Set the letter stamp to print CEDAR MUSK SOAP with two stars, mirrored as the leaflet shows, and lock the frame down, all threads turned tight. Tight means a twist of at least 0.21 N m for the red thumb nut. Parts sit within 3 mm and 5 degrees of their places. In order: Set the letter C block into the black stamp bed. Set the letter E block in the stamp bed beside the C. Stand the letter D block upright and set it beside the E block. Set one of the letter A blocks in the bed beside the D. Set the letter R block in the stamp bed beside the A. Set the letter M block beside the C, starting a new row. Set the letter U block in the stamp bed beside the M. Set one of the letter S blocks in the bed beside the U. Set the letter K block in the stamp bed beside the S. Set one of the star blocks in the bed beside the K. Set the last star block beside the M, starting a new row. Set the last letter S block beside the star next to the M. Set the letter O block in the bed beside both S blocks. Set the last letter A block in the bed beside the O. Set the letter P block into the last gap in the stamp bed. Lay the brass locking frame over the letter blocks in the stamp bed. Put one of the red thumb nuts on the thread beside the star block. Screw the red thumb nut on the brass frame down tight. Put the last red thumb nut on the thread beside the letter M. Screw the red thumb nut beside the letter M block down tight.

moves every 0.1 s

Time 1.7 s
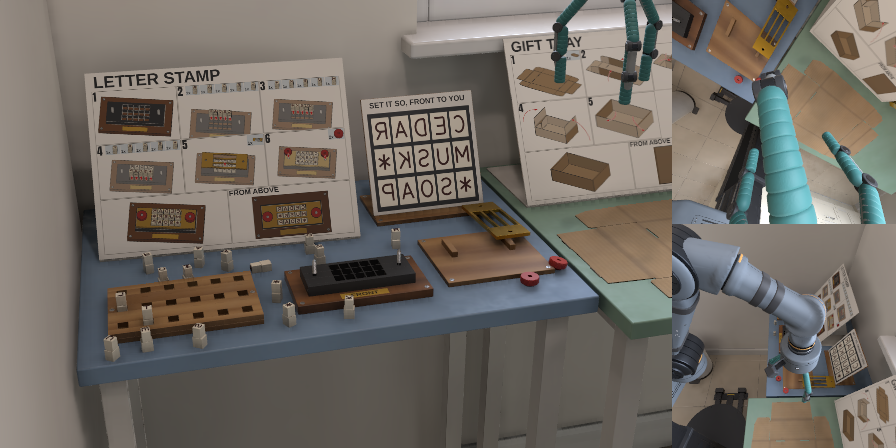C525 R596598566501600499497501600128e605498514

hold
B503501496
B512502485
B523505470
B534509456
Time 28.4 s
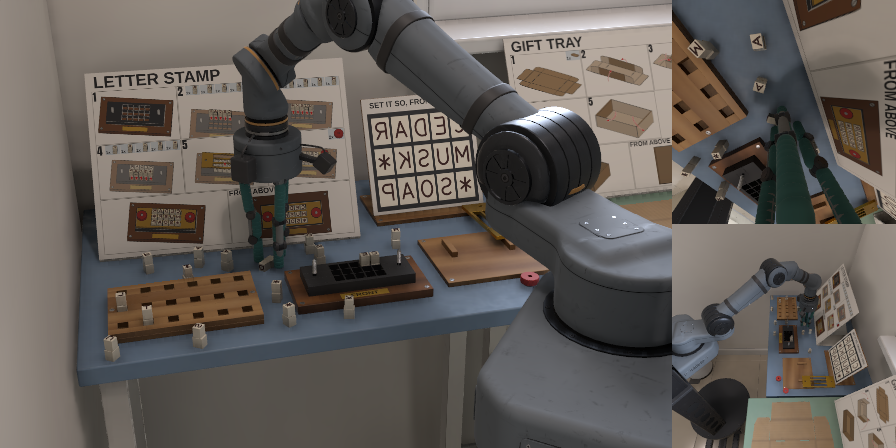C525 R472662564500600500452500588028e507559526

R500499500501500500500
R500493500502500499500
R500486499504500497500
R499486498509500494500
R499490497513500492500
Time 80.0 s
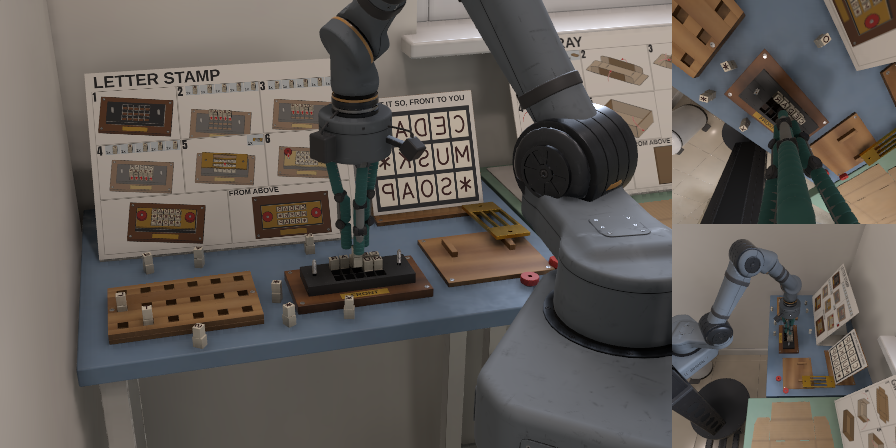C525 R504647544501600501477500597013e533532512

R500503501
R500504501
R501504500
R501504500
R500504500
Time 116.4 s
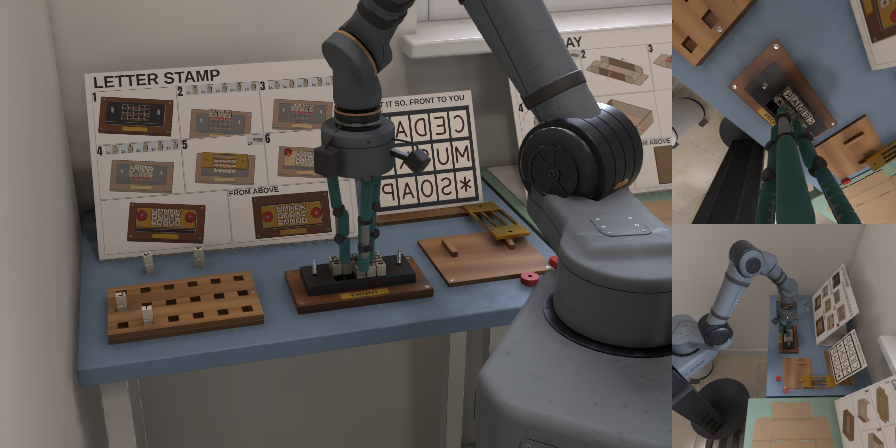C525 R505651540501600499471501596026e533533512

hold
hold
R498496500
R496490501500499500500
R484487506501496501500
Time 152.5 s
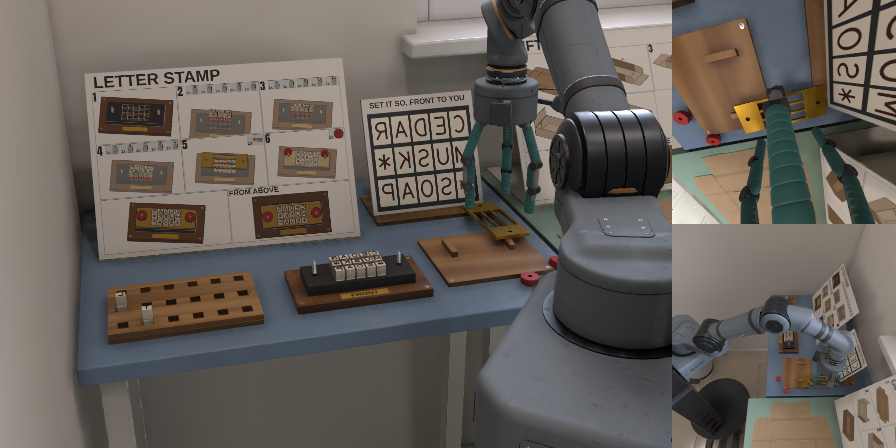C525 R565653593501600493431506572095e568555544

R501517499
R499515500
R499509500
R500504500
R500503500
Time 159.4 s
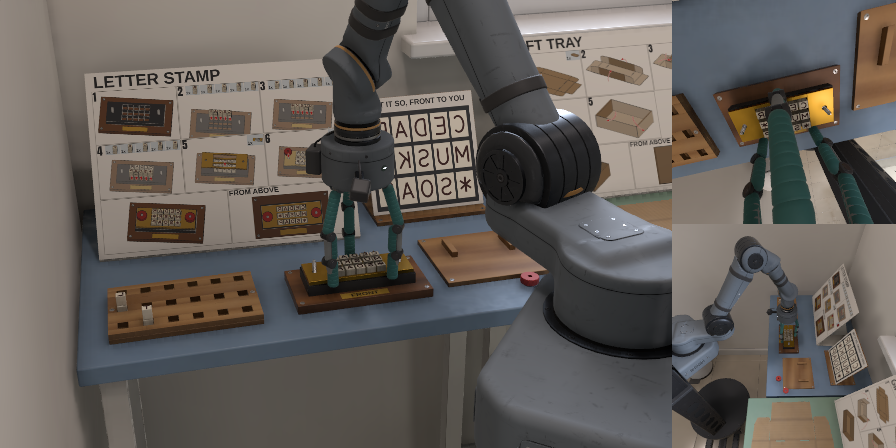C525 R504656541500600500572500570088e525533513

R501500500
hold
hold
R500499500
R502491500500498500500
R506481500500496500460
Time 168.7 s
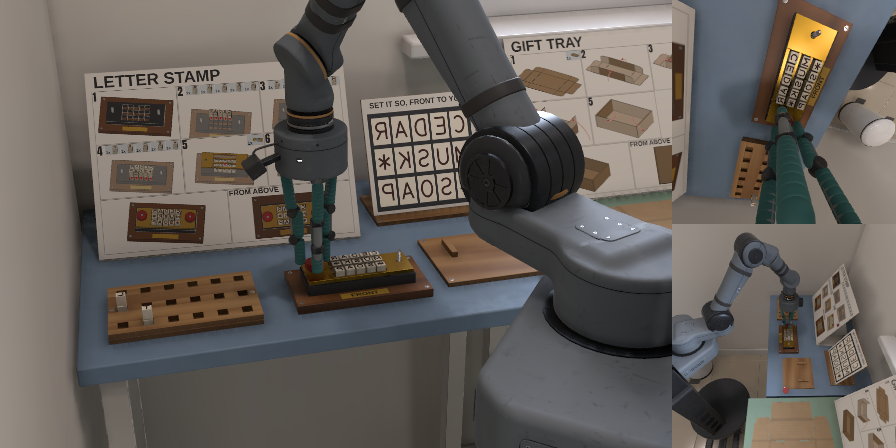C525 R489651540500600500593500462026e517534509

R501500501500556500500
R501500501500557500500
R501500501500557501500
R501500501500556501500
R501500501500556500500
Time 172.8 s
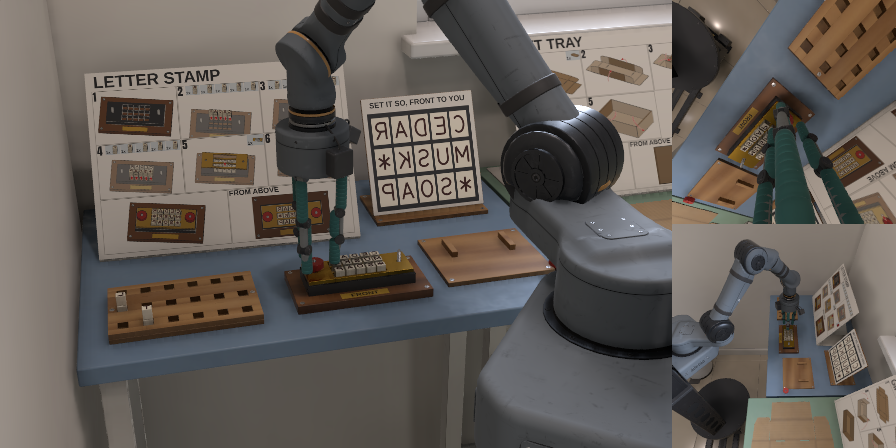C525 R489651540500600500401500484040e523537511

hold
hold
R500501500500511500481
R500501500500525500500
R500500500500540500500
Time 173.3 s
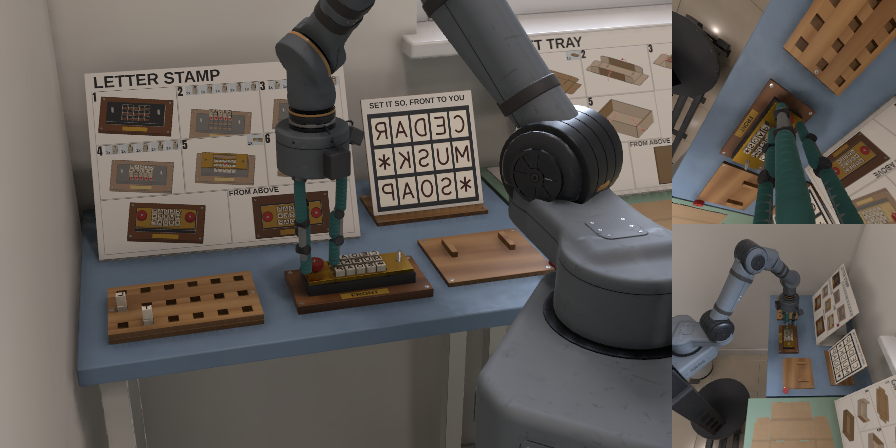C525 R489651540500600500400500500035e523537511

R500499500500553500500
R500500501500558500500
R501500501499559500500
R501500501499560500500
R501500501500560500500
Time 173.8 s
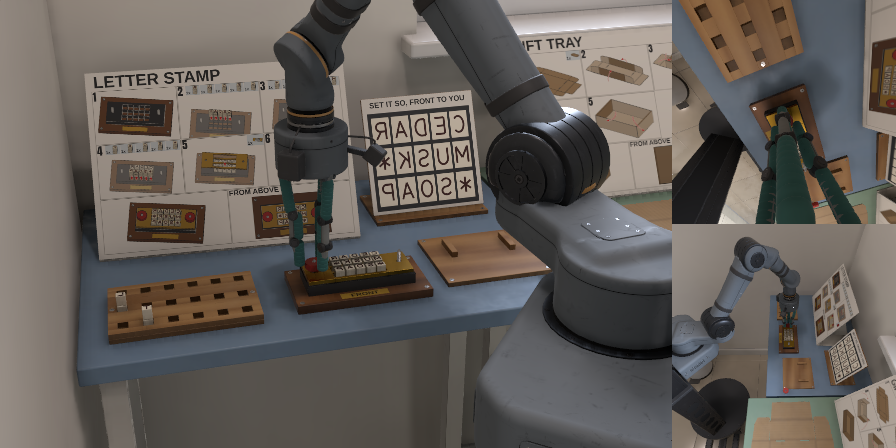C525 R489651540500600500451500587026e520536511

R501500501500560500500
R501500501500560500500e501499500
R502500501500560500500
R502500501500560501500
R502500501500560501500
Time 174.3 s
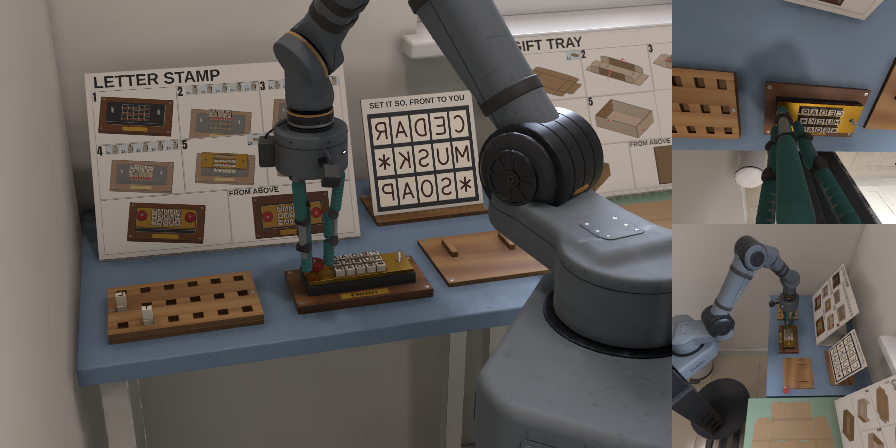C525 R489651540500600500557500582026e519535510

R502500501500560500500
R502499501499560500500
R502499501500560500500
R502499501500560500500
R502499501500560500500
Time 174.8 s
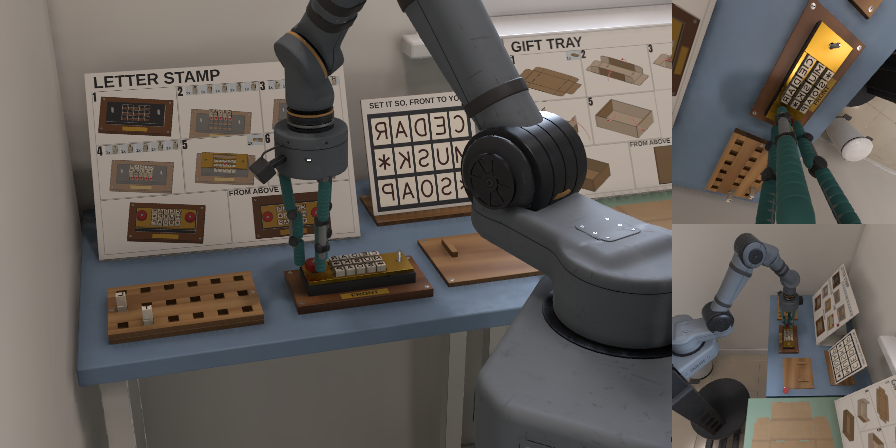C525 R489651540500600500600500495026e517534509

R502499501500560500500
R502499501500559500500
R502499501500559500500
R502499501500560500500
R502499501500560500500
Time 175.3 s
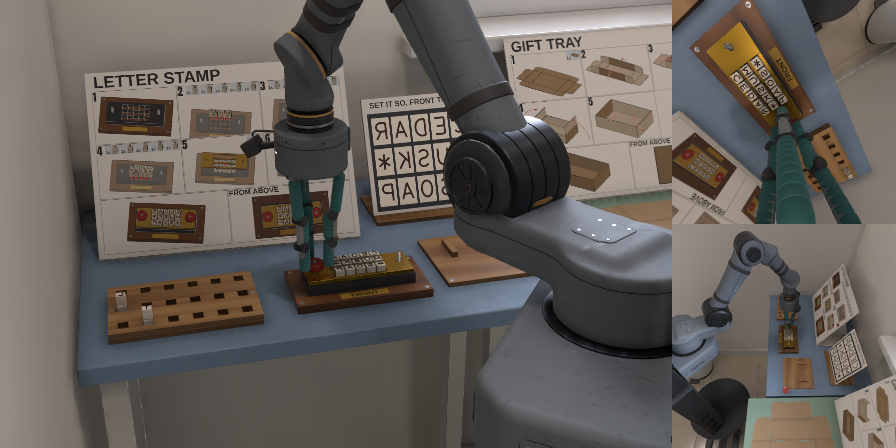C525 R489651540500600500529500404026e514534507

R502499501500560500500
R502499501500560500500
R502499501500556500500
R502499501500535500500
R502499501500513500500
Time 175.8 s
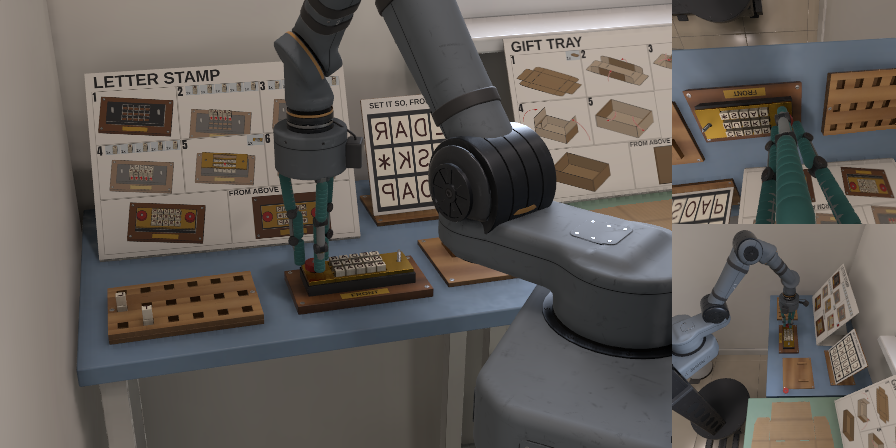C525 R489651540500600500438500422026e512535505

hold
hold
R500500500
hold
hold
hold
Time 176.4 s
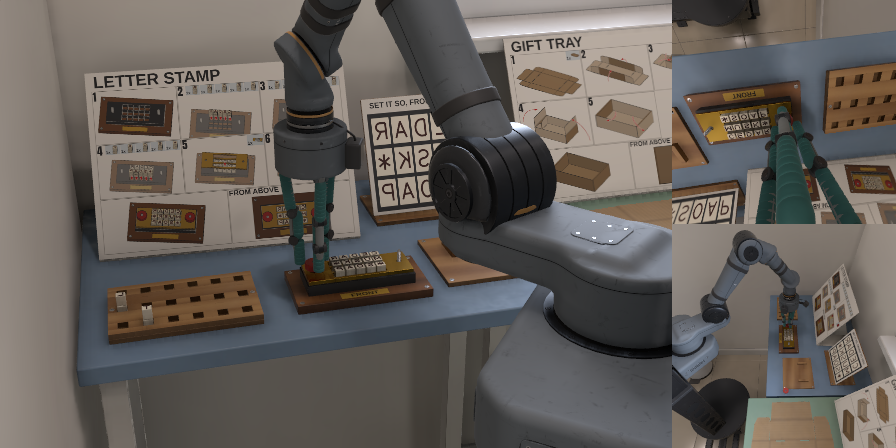C525 R489651540500600500436500423026e512535505

R501499501500489500514
R502499501500475500500
R502499501500459500500
R500499500500447500500
R499500500500442500500
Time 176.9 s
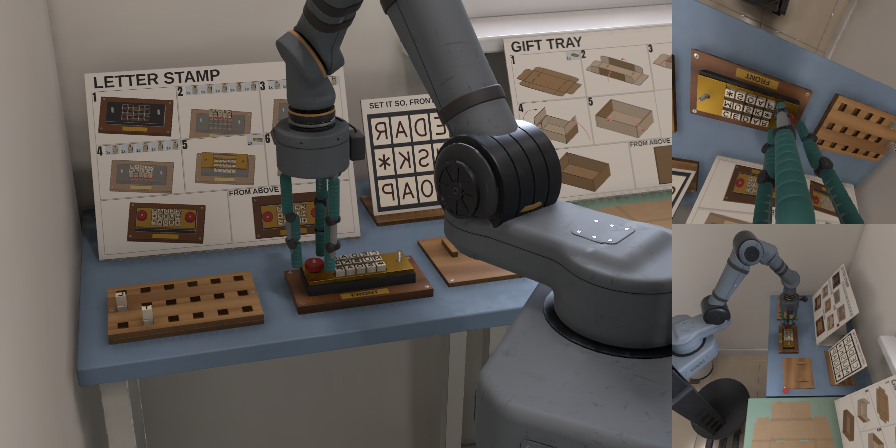C525 R489650540500600500487500401040e513534506

R500500500500441500500
R500500500500440500500
R500500500500440500500
R500500500500440500500
R500500500500441500500
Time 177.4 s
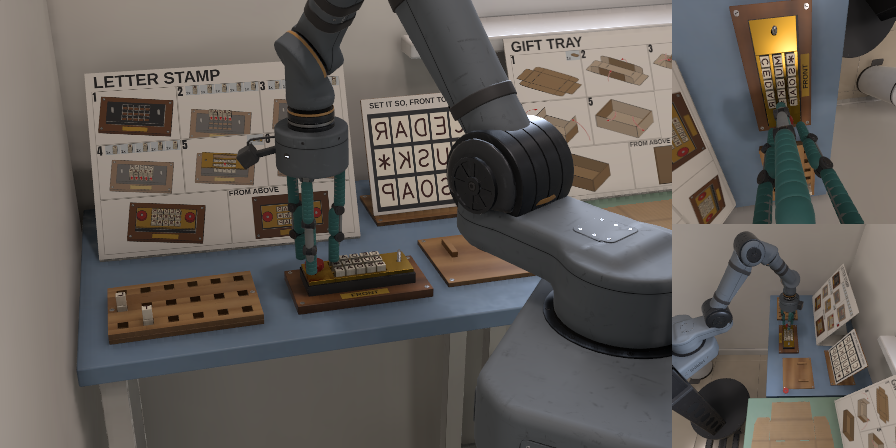C525 R489651540501600500577500436040e515534508

R500500500500441500500
R500500500500440500500
R500500500500440500500
R500500500500441500500
R500500500500441500500
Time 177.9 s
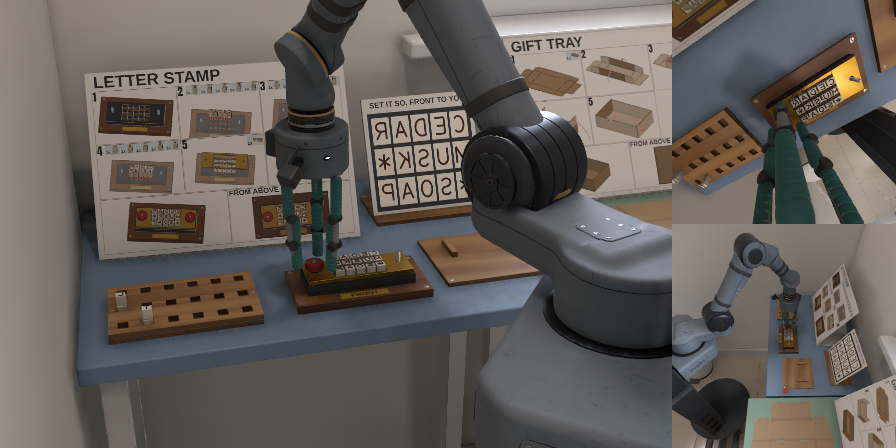C525 R489651540500600500586499552040e518534509

R500500500500441500500
R500500500500440500500
R500500500500440500500
R500500500500441499500
R500500500500441499500
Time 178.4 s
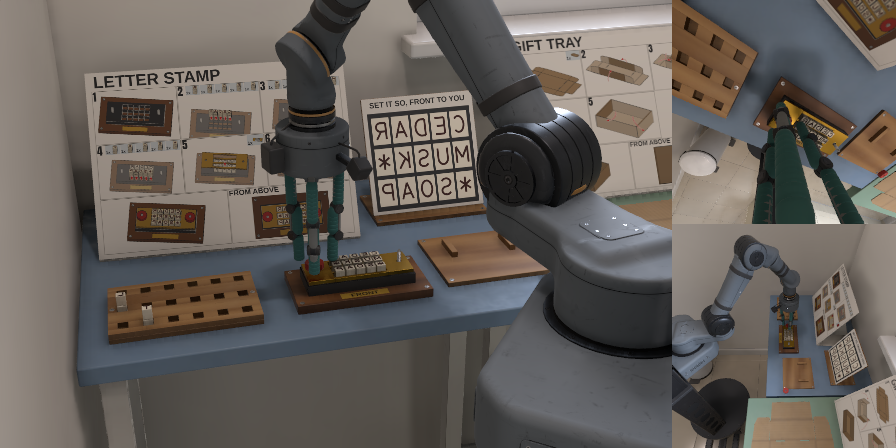C525 R489651540500600500502500600040e520535510

R500500500500440500500
R500500500500440500500
R500500500500441500500
R500500500500441500500
R500500500500440500500
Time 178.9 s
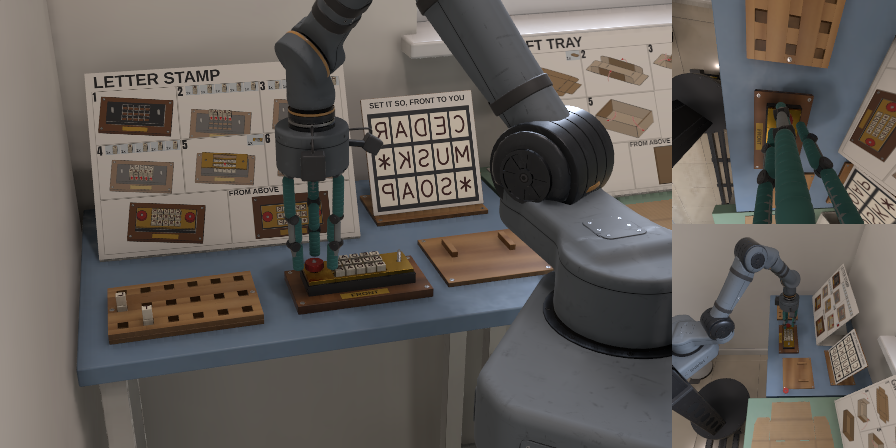C525 R489651540500600500406500535040e522536511

R500500500501444500500
R500501500501465500500
R500500500500488500500
hold
hold
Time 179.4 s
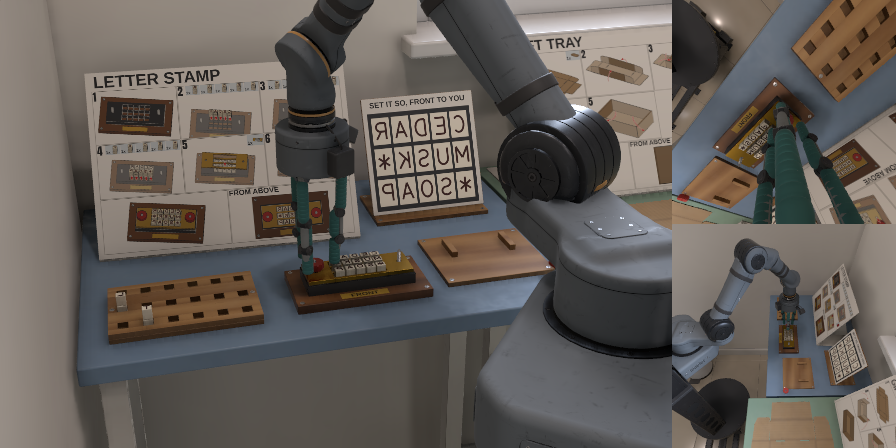C525 R489651540500600500402500482040e522536511

R500500500500511500481
R500501500500525500500
R500501500500540500500
R500500500500553500500
R500499501500559500500
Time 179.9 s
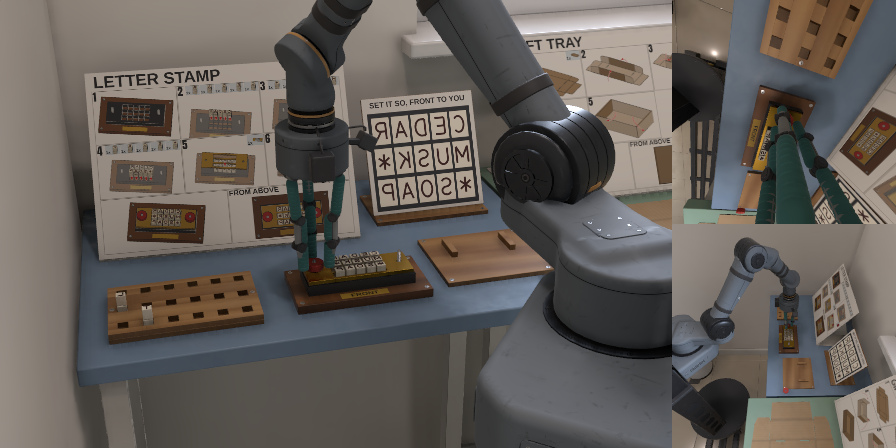C525 R489651540500600500407500538027e521536511

R501499501499560500500
R501499501499559500500e501500501
R501499501500559500500
R501499501500560501500
R501499501500560500500
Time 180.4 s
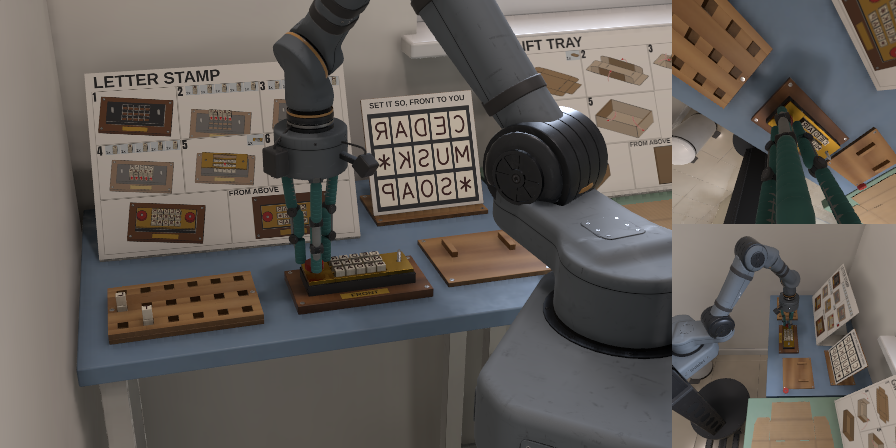C525 R489651540500600500493500600026e520536510

R502499501500560500500
R502499501500560500500
R502499501500560500500
R502499501500560501500
R502499501500560501500
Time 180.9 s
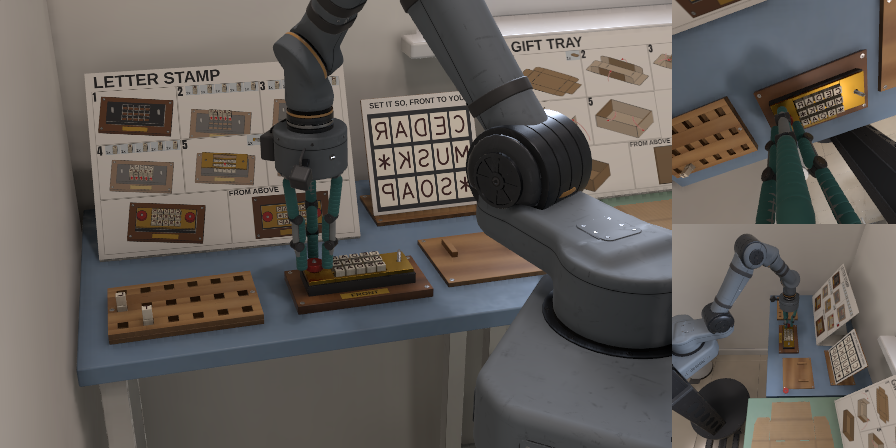C525 R489651540500600500587500549026e518535509

R502499501500560500500
R502499501500560500500
R502499501500560500500
R502499501500559500500
R502499501499559500500
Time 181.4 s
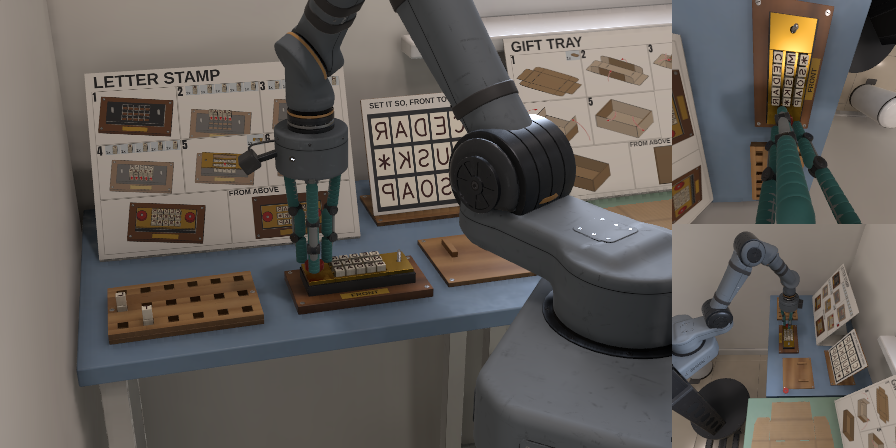C525 R489651540500600500582500443026e515534507

R502499501499560500500
R502499501500560500500
R502499501500560500500
R502499501500560500500
R501499501500560500500
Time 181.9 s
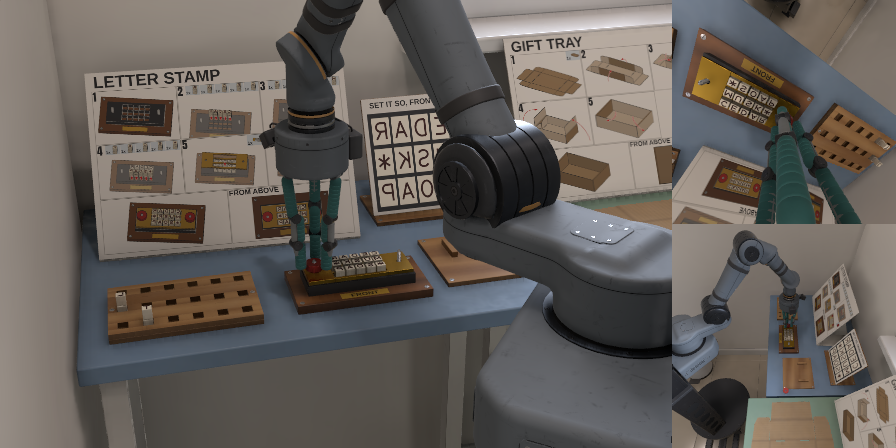C525 R489651540500600500495500400026e513534505

R501499501500556500500e498500498
R502499501500535500500
hold
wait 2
R501500500500500500500
hold
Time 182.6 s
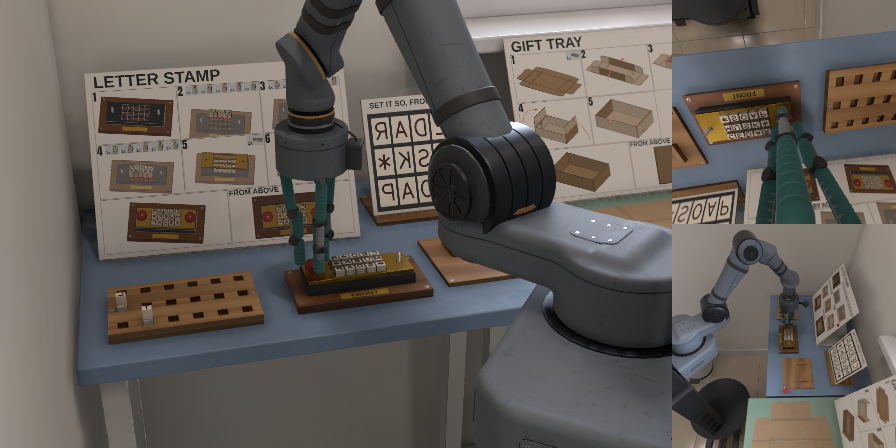C525 R489651540500600500436500423026e512534505

hold
hold
R501499501500488499514
R501498501500475499500
R502499501500459500500
R501500500500447500500
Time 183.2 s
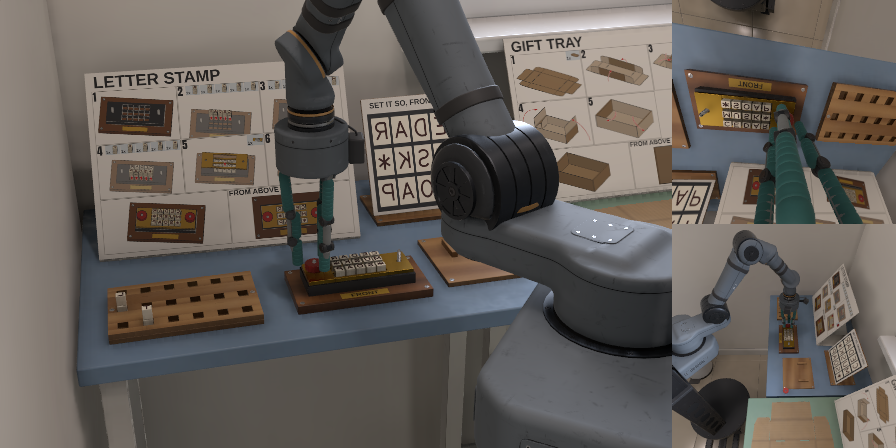C525 R489651541500600500466500406038e513534506

R499500500500441500500
R499500500500441500500
R500500500500441500500
R500500500500440500500
R500500500500440500500
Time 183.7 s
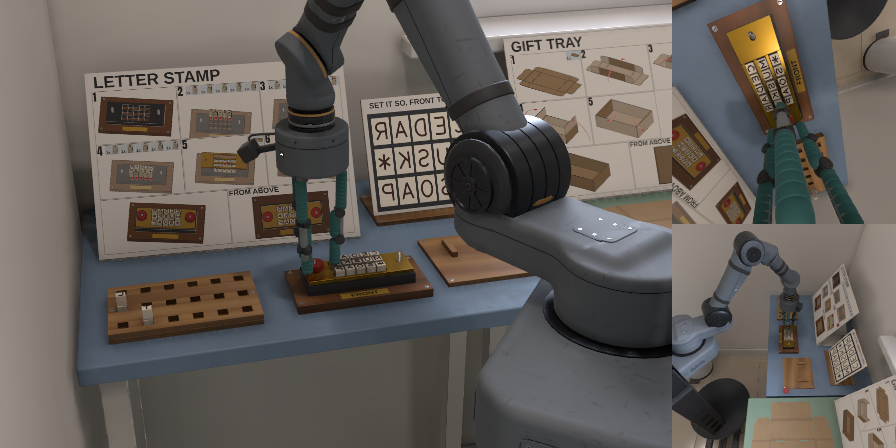C525 R489651540500600500570500428040e515534507

R500500500500441500500
R500500500500441500500
R500500500500441500500
R500500500500440500500
R500500500500440500500
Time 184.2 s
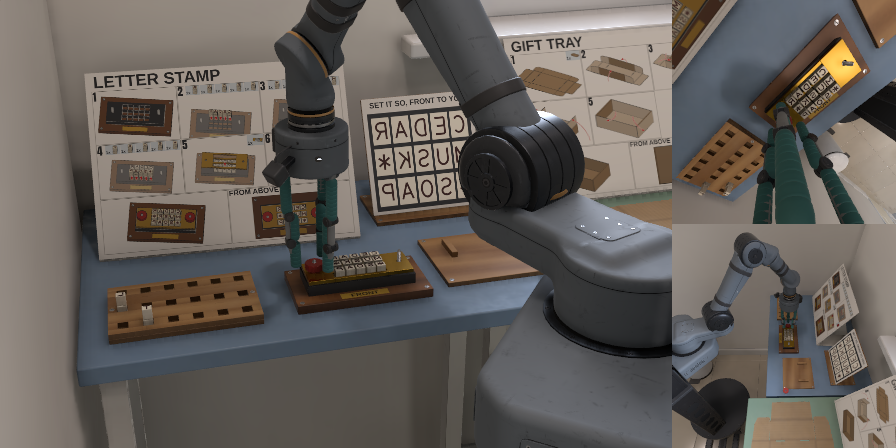C525 R489651540500600500595500531040e517534509

R500500500500441500500
R500500500500441500500
R500500500500440500500
R500500500500440500500
R500500500500441499500
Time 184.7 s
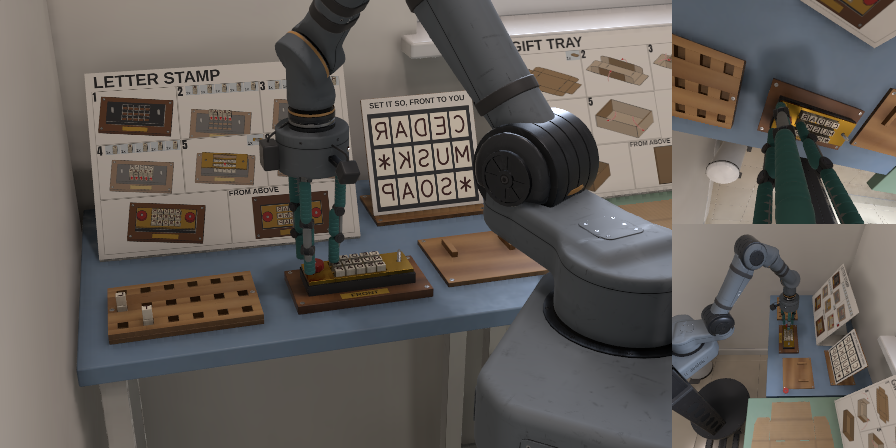C525 R489651541500600500513500599040e519535510

R500500500500441499500
R500500500500440500500
R500500500500440500500
R500500500500441500500
R500500500500441500500
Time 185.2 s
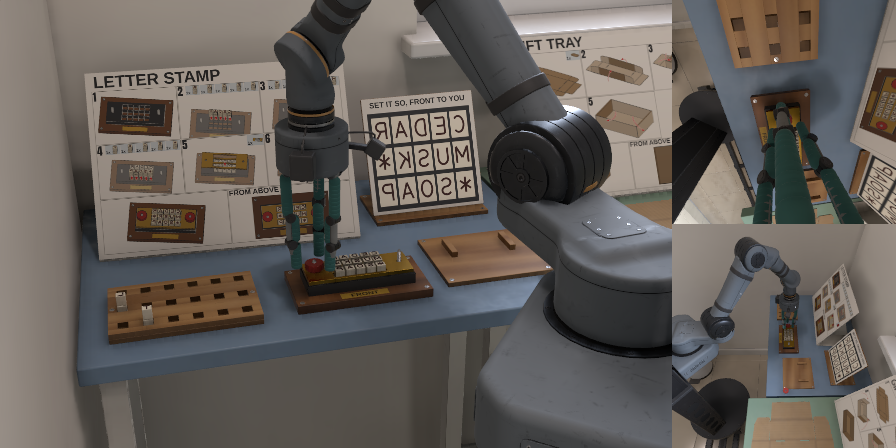C525 R489651540500600500416500555040e521536511

R501500500500440500500
R500500500500444500500
R500500500500466500500
R500501500500488500500
hold
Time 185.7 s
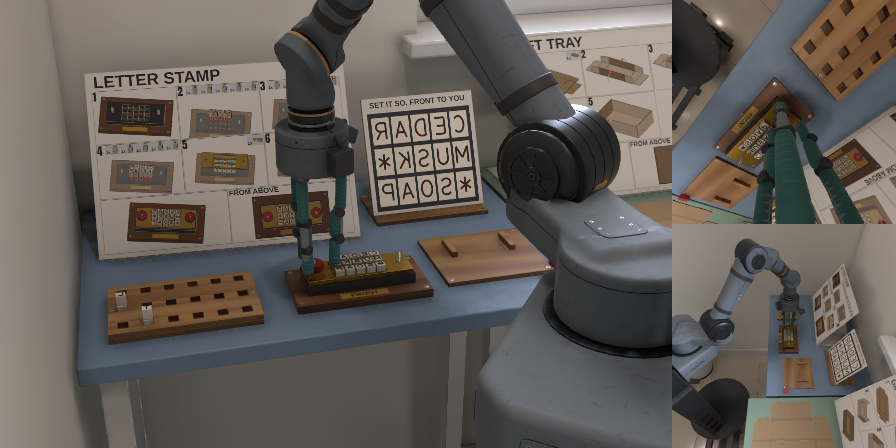C525 R489651540500600500402500482040e522537511

R500500500
R500499500500502500481
R500500500500511500500
R500500500500524500500
R500500500500540500500
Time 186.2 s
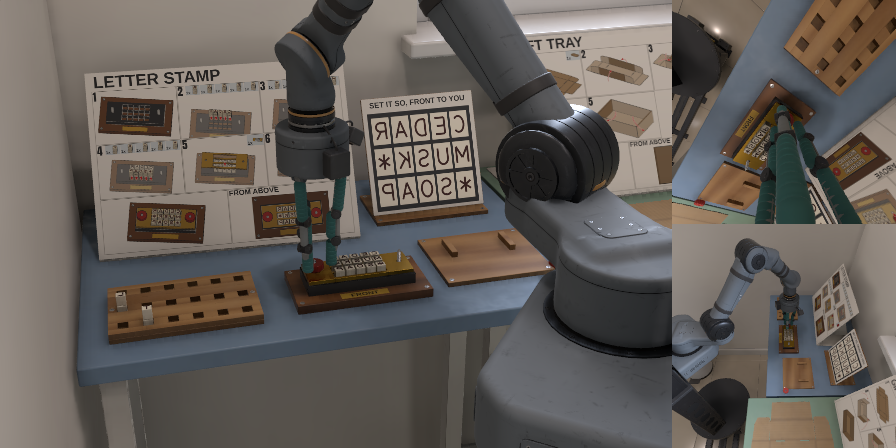C525 R489651540500600500400500494029e522536511

R500500501500553500500
R501500501500559500500
R501500501500560500500
R502500501500560500500e500499500
R502500501500560500500
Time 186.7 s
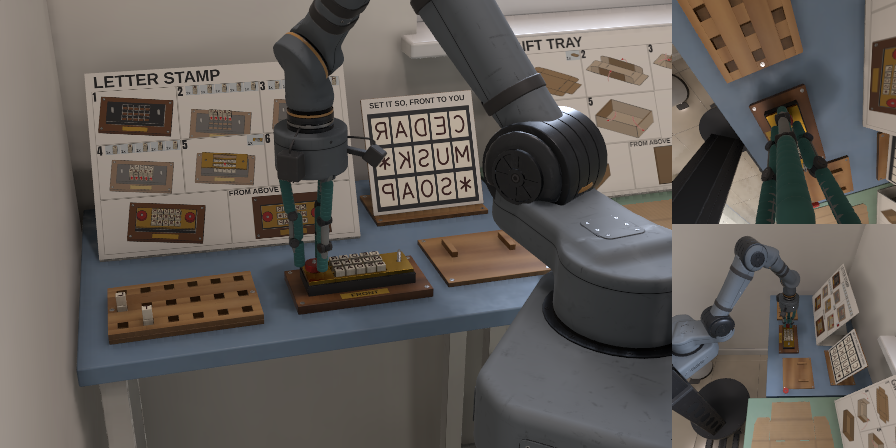C525 R489651540500600500451500587026e520536511

R502500501500560500500
R502500501500560500500
R502500501500559500500
R502500501499559500500
R502499501500560501500
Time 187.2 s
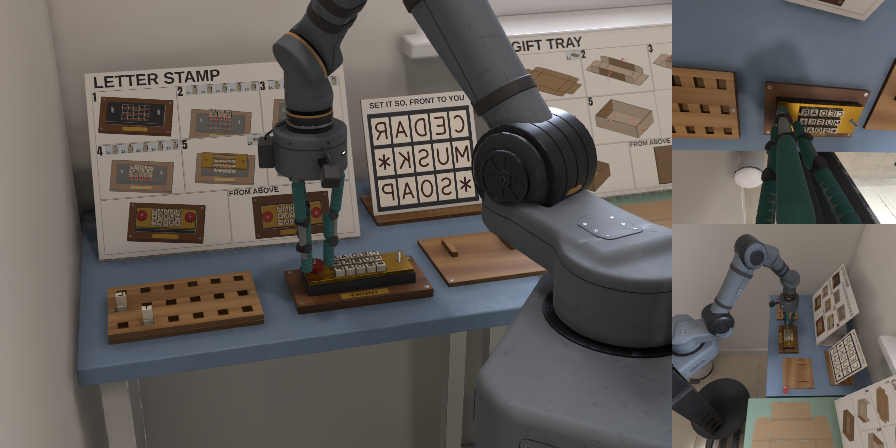C525 R489651540500600500557500582026e518535510

R502499501500560500500
R502499501500560500500
R502499501500560500500
R502499501500560500500
R502499501500560500500
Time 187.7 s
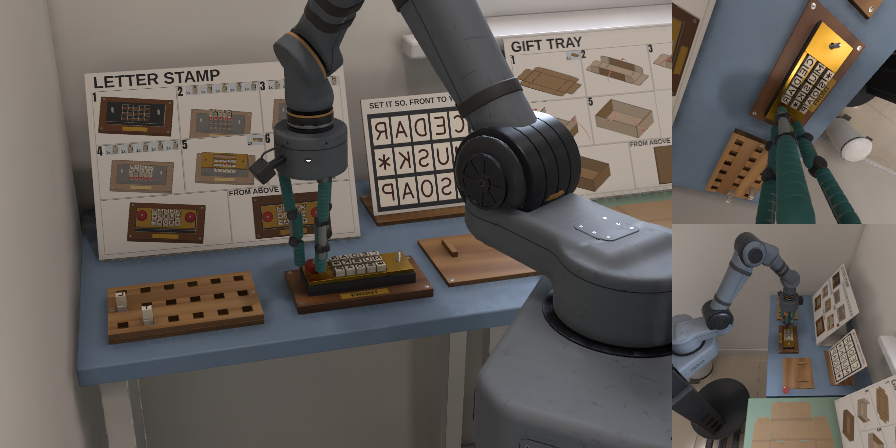C525 R489651540500600500599500484026e516534508

R502499501500560500500
R502499501500560500500
R502499501500560500500
R502499501500560500500
R502499501500560500500e499500498
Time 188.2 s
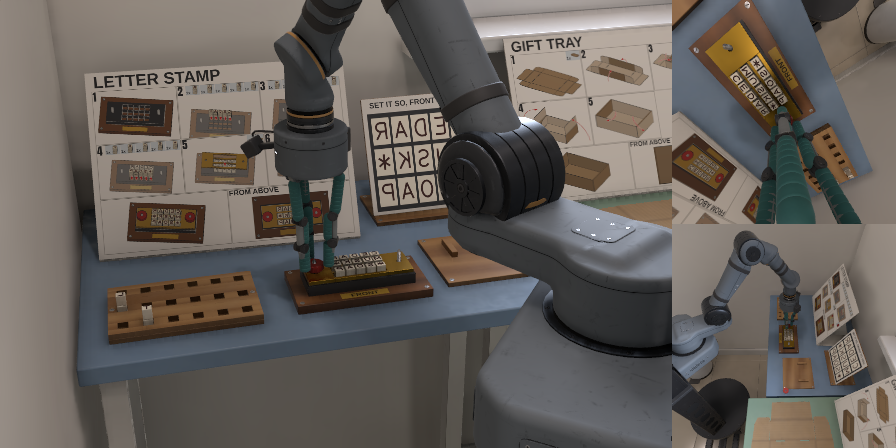C525 R489651540500600500529500404026e513534506

R502499501500560500500
R502499501500560500500
R502499501500555500500
R502499501500535500500
hold
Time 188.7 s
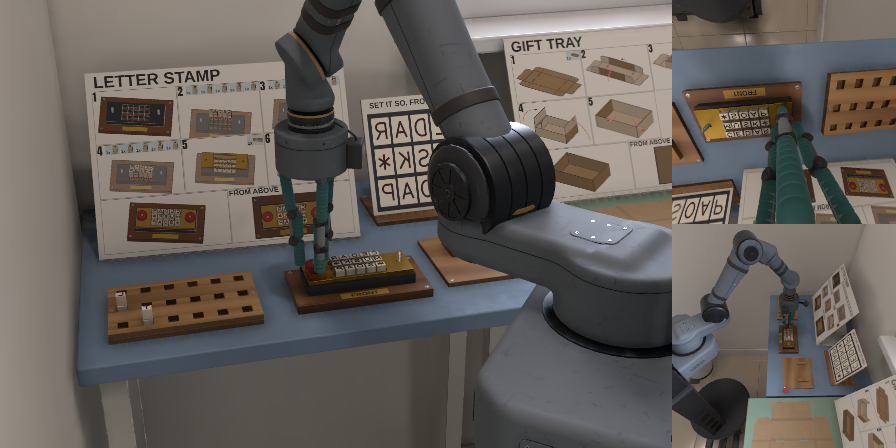C525 R489651540500600500437500422026e512535505

hold
hold
R501500500500500500500
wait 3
R500500500500500500500
hold
hold
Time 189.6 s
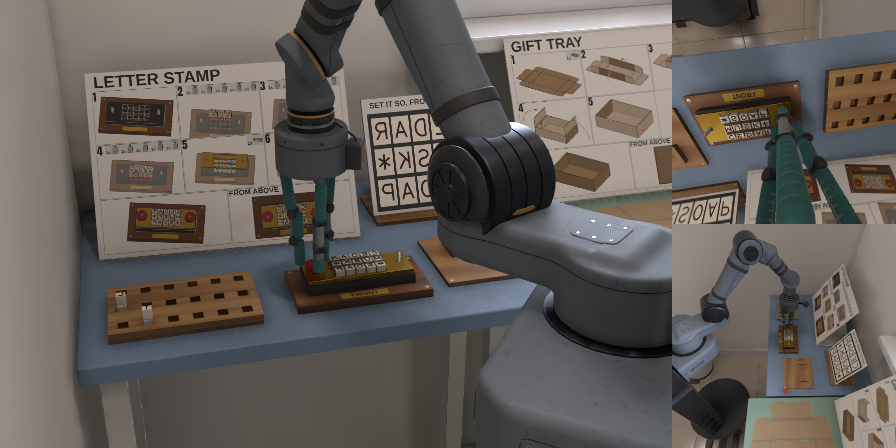C525 R489651540500600500435500424026e512535505

hold
R501499500500488500514
R501499501500474499500
R501499501500459499500
R500500500500448500500
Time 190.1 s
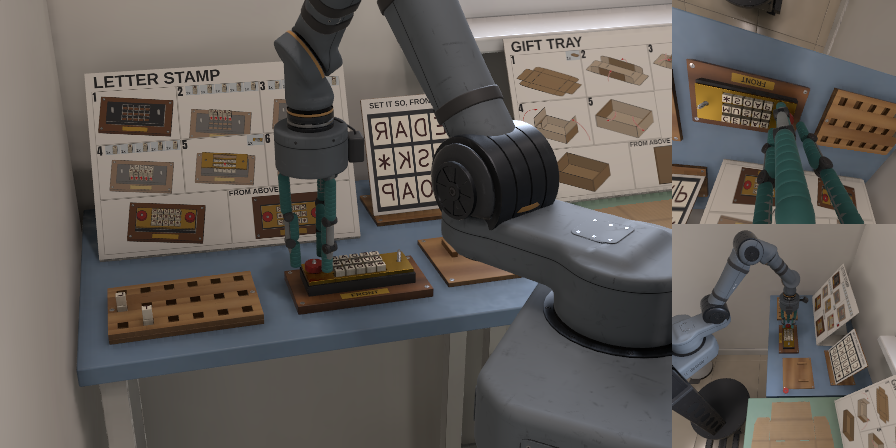C525 R489651540501600500476500403040e513535506

R501500500500442500500
R500500500500440500500
R500500500500440500500
R500500500500441500500
R500500500500441500500
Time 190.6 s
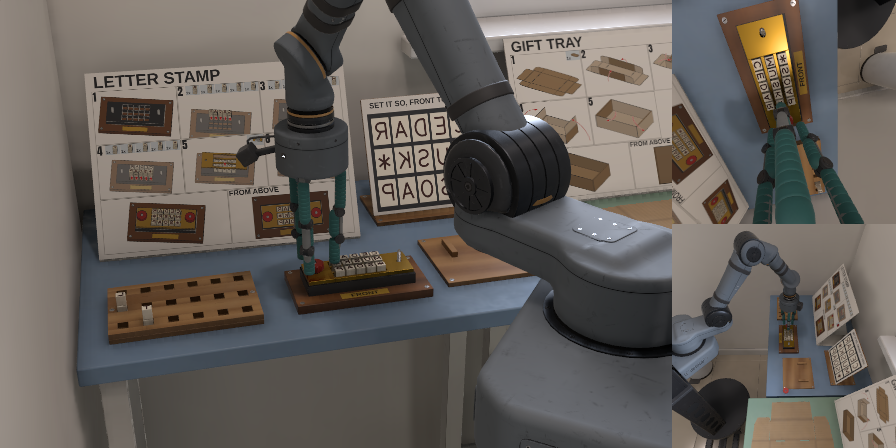C525 R489651540501600500577500436040e515534507

R500500500500440500500
R500500500500440500500
R500499500500441500500
R500499500500441500500
R500500500500440500500
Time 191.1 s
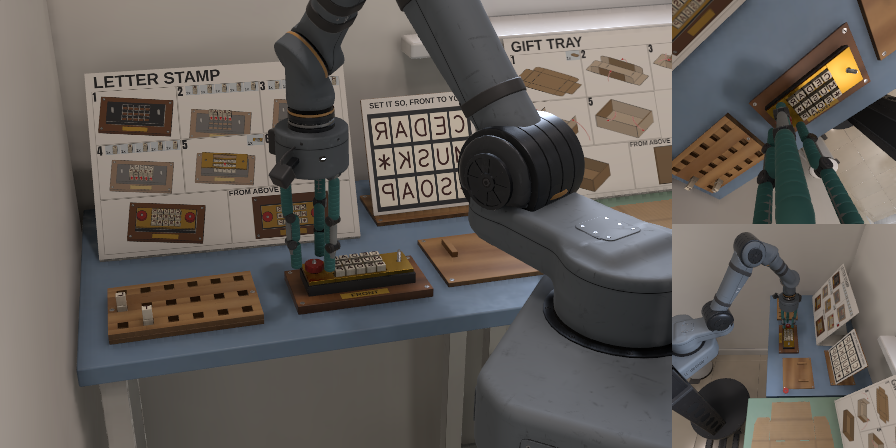C525 R489651540500600501591499542040e517534508

R500501500500440500500
R500500500500441500500
R500500500500441500500
R500500500500441499500
R500500500500440499500
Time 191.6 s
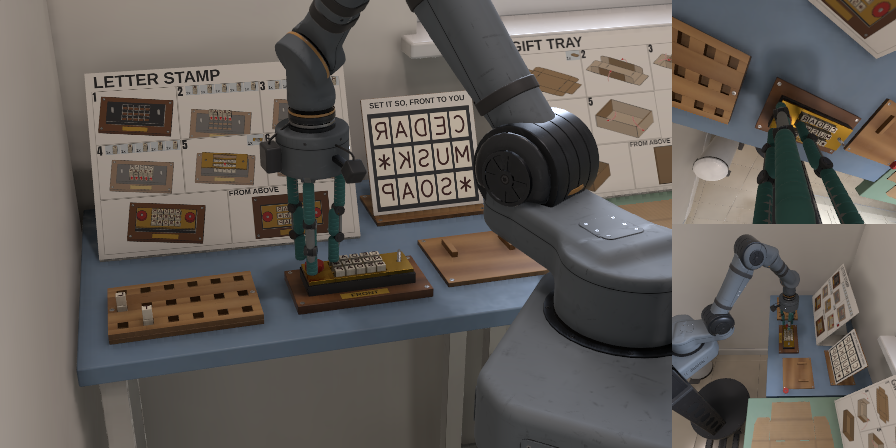C525 R489651540500600501502499600040e519535510

R500500500500440499500
R500500500500441500500
R500500500500441500500
R500500500500440500500
R500500500500440500500
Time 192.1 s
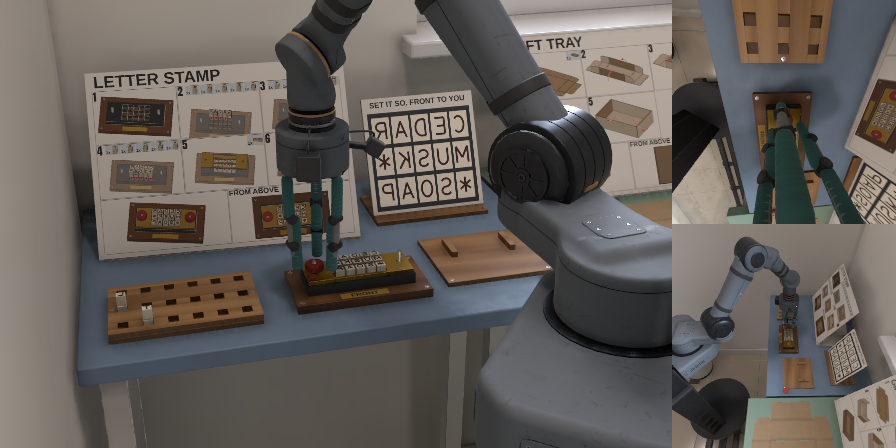C525 R489651540500600500411500545040e521536511

R500500500500441500500
R500501500500445499500
R500501500500465499500
R499500500500487500500
hold
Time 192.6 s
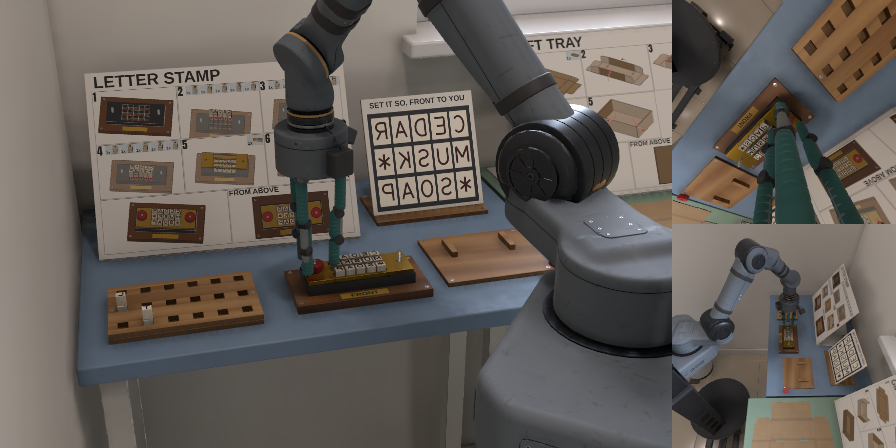C525 R489651540501600500402501482040e522537511

hold
R501500501500512500481
R500500501500525500500
R500500500500539500500
R500500499500551500500
